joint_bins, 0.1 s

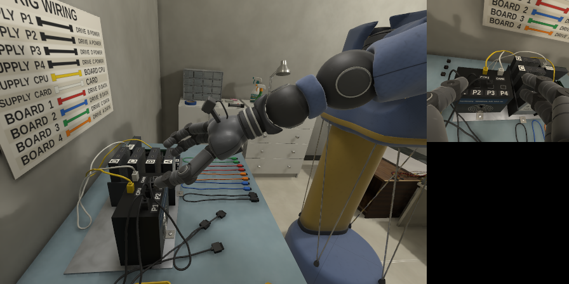R joints 102 3 111 116 9 -13 -22, 414 -957 1016, -15 -83 -54, -98 7 17, 93, tips 0 -64 177, 15 51 178, -15 52 178. Torso joints 684. Base. Camera 787 -902 1231, -91 9 -41, 7 100 7

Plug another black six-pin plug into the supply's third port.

136 133 125 123 139 141 121 122 128 130 128 128 125 128 128 125 128 128 128 128 128
